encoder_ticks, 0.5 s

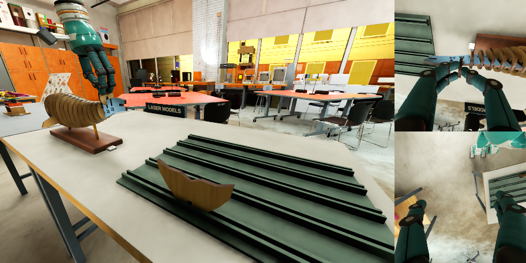R joints 20 147 19 88 -30 109 111, 292 -329 1332, 0 0 -100, 0 100 0, 126, tips 0 -75 146, 12 74 147, -12 74 147. L joints 117 126 -105 110 -75 82 109, 322 531 1037, 16 -6 -99, -21 97 -9, 0, tips 0 8 145, 12 -8 147, -12 -9 146. Torso joints 471. Base. Head 41 20. Camera 178 61 1063, 71 62 -34, 66 -75 0
2272,3718,2264,3044,1703,3293,3311,126,0,-75,146,12,74,147,-12,74,147,3381,3482,859,3304,1190,2977,3283,0,0,8,145,12,-8,147,-12,-9,146,471,0,0,2048,2517,2276

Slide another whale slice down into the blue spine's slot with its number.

2272,3718,2264,3044,1703,3293,3311,126,0,-75,146,12,74,147,-12,74,147,3365,3482,841,3312,1183,2944,3280,0,0,-15,131,12,12,136,-12,9,136,471,0,0,2048,2516,2276
